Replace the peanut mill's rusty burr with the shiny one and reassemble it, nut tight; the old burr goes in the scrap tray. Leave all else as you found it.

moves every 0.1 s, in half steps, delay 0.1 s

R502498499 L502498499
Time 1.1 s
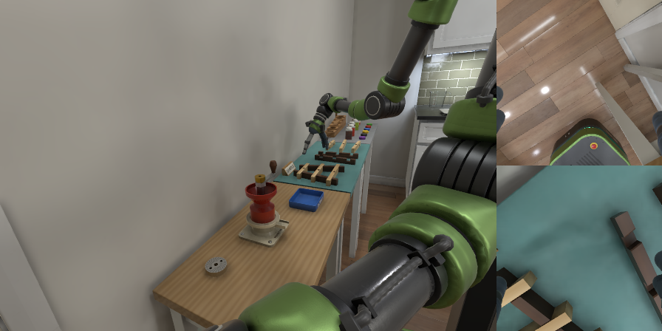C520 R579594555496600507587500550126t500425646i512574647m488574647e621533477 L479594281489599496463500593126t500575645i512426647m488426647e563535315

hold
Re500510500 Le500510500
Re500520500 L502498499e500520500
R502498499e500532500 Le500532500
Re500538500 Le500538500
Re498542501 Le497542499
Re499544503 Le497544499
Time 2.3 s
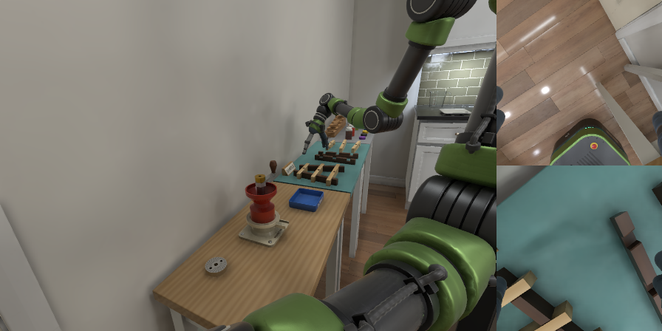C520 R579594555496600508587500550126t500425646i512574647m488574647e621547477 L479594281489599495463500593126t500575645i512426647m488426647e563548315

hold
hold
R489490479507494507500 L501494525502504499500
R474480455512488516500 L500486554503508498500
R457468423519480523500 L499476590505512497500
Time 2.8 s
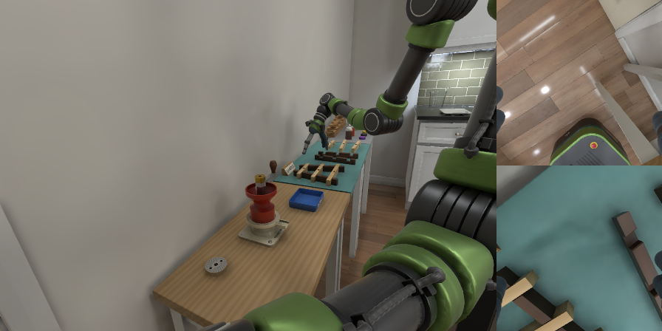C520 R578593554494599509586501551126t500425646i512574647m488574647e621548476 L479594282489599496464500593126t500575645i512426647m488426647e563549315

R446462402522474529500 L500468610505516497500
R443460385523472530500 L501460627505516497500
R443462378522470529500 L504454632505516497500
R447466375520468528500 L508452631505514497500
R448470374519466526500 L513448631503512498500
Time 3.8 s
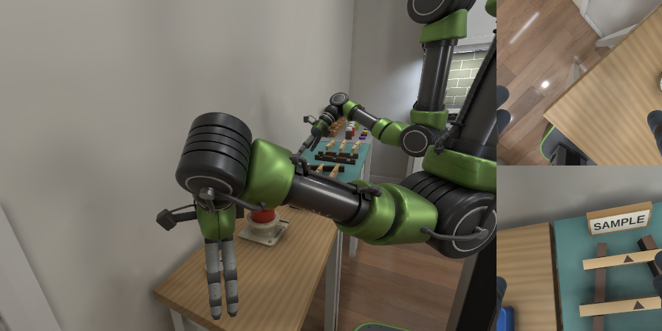C520 R554580504450584522552509585126t500425646i512574647m488574647e633556436 L482574335492600500481498598117t500568646i512434647m488434647e568553330

R457494369513458520500 L523438625504502502500t500489500i500511500m500511500
R459496368514456519500 L523438625504502502500t500489500i500511500m500511500
R460494367513454518500 L524440626504504502500t500489500i500511500m500511500
R463492368513454518500 L525444628504506500500t500489500i500511500m500511500
R466488368514452519500 L526448630504508500500t500489500i500511500m500511500
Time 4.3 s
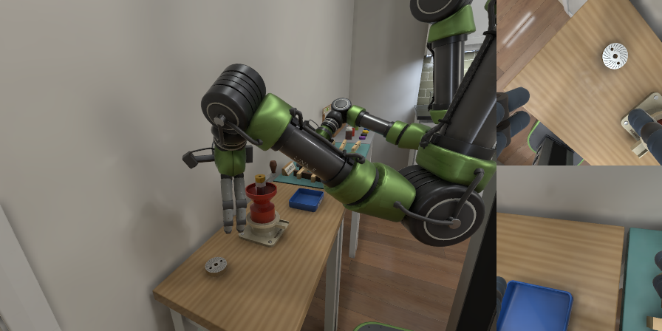C520 R545579476434574512522504597126t500425646i512574647m488574647e643554426 L486561362491600502483497598084t500551646i512450647m488450647e567553337

R469484366515452521500 L526454630503508498500t500489500i500511500m500511500
R474478366515450521500 L528458633502512496500t500489500i500512500m500512500
R482474368515452521500 L531464634501516494500t500496500i500503500m500503500
R488470378515454521500 L535468633500518493500t500484497i500512498m500512498
R495474400512462519500 L540474630498522492500t500498500i500501500m500501500
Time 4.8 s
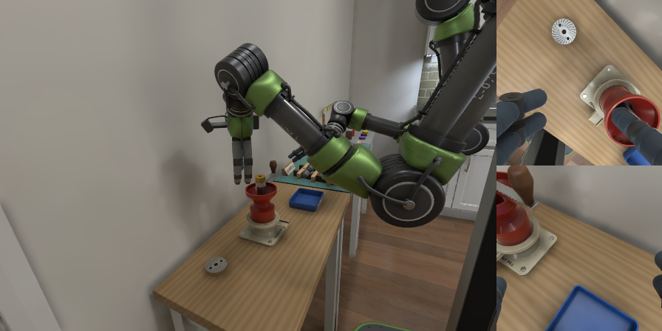C520 R538574447423563495487493599126t500425646i512574647m488574647e653553426 L492552391493600504491496600057t500538646i512463647m488463647e562550346

R498478428508472514500 L542478622495522491500t500486497i500512498m500512498
R499488461502484508500 L538484599495520491500t500503501i500499501m500499501
R501494483 L530490571496516493500
R501498494 L519494538i500496501m500496501
L509496515
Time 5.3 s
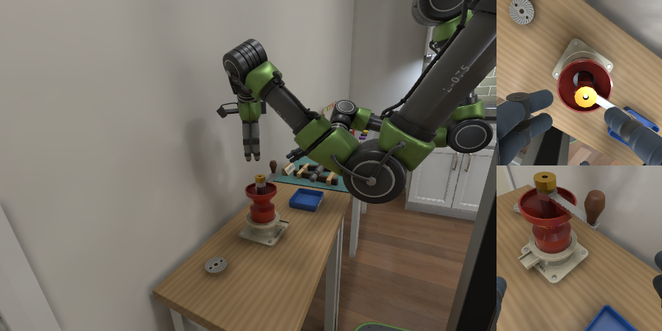C520 R537571435419557485473487595126t500425646i512574647m488574647e657552429 L499548413499600500505500600047t500532645i512468647m488468647e556546358

hold
hold
L501500497500500500500
hold
L502506499500504500500t500497499i500502499m500502499
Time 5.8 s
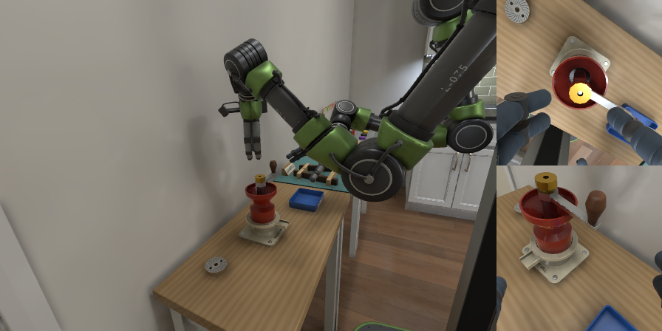C520 R537571435419557485473487595126t500425646i512574647m488574647e657552429 L500548414500600500506500600049t500534646i512467647m488467647e556545359

L504516500500510500500t500491498i500507499m500507499
L509532499500518500500t500496499i500503499m500503499
L512544500500526500500t500491498i500508499m500508499
L514552501500528500500t500503501i500499500m500499500
L514556501500528500500i500498501m500498501
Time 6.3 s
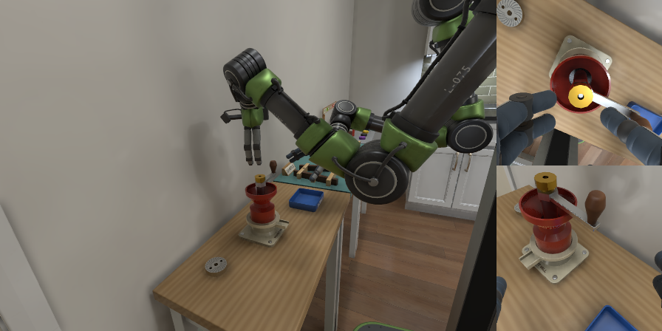C520 R537571435420557485473487595126t500425646i512574647m488574647e656552429 L501554414500600500517500599035t500526644i512473646m488473646e558546358

L512554500500524500500
L509550499500516500500
L504542500500510500500
L503536498
L502526499
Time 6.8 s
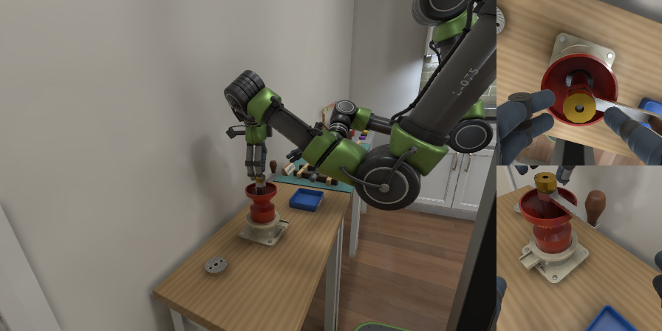C520 R537571435420557485473487595126t500425646i512574647m488574647e656552429 L503565414500600500531500595043t500530645i512470647m488470647e561548356

L502514499
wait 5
L503498498
hold
L503498498
hold
hold
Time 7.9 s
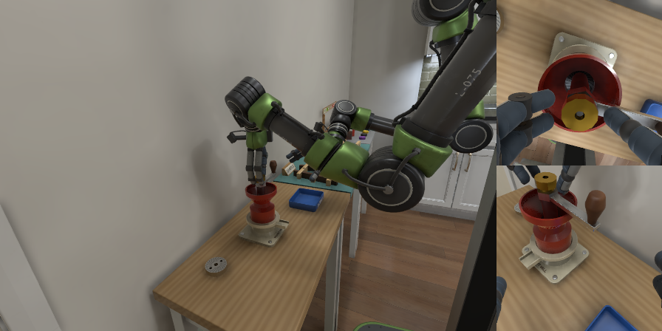C520 R537571435420557485473487595126t500425646i512574647m488574647e656552429 L503567414500600500531500595043t500531645i512470647m488470647e563549355

L502498499501498502500
L502498499501496502500t500496500i500504500m500504500
Li500505500m500505500
Lt500496500i500505500m500505500
Lt500496500i500505500m500505500
Lt500496500i500505500m500505500
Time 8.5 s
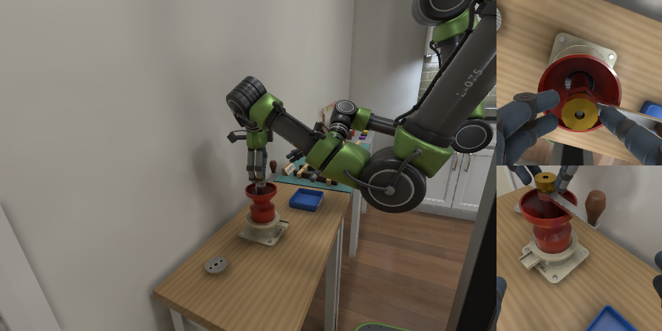C520 R537571435420557485473487595126t500425646i512574647m488574647e656552429 L503567414499600500529500596035t500527645i512475647m488475647e563549355

Lt500496500i500505500m500505500
Lt500496500i500505500m500505500
Lt500501500i500505500m500505500
Li500505500m500505500
Lt500499500i500501500m500501500
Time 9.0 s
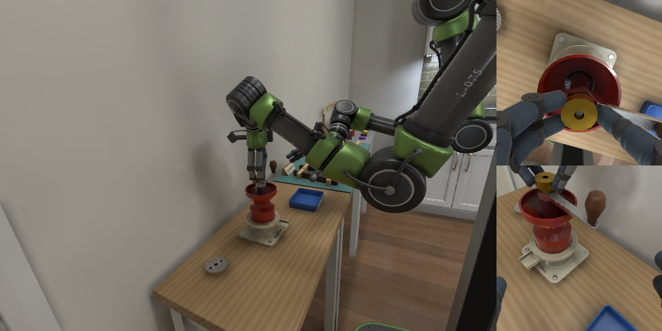C520 R537571435420557485473487595126t500425646i512574647m488574647e656552429 L503567414499600500529500596026t500524645i512480647m488481647e563549355

Lt500486495i500510496m500510496
Lt500473489i500520492m500519492
L502500499500498500500t500465481i500527487m500526487
L502498499500484500500t500467483
L501498497500466500500i500527487m500526488
L501498497500434500500
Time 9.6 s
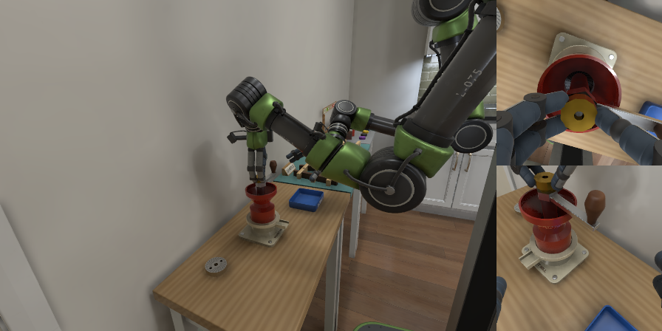C520 R537571435420557485473487595126t500425646i512574647m488574647e656552429 L503568414500600500527500596021t500521644i512482646m488483646e563549355

L501498497502406499500
L501498497502386499500
L502498496501386502500t500475489i500520492m500520492
L504498495501418502500t500491497i500507498m500507498
L505498492501456502500t500501500i500499500m500499500
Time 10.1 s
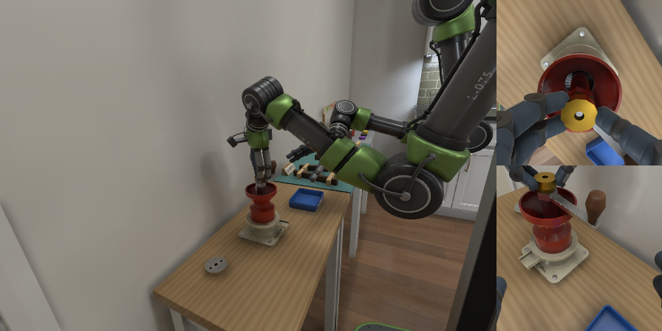C520 R537571435420557485473487595126t500425646i512574647m488574647e656552429 L503567414501600500465501594021t500521644i512483646m488484646e570552352

L507498489t500502500i500498500m500498500
L509498485t500502500i500496500m500496500
L512498481t500502499i500495500m500495500
L512500478t500510500i500486500m500485500
L514500477t500519499i500478500m500478500
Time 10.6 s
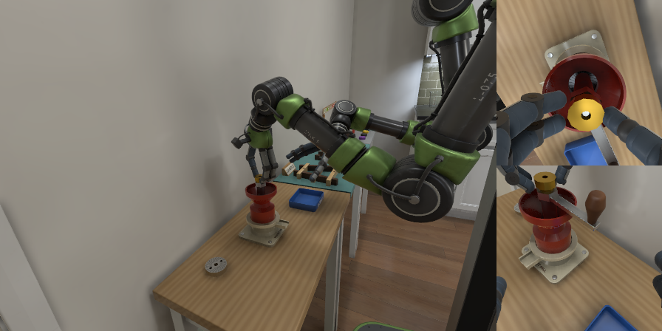C520 R537571435420557485473487595126t500425646i512574647m488574647e656552429 L504567413500600500447500585032t500529645i512479646m488480646e573553351

L515500474t500529498i500473500m500472500
L516500476t500536497i500471500m500471500
L514498477t500520499
Lt500503501
L506500491t500493502
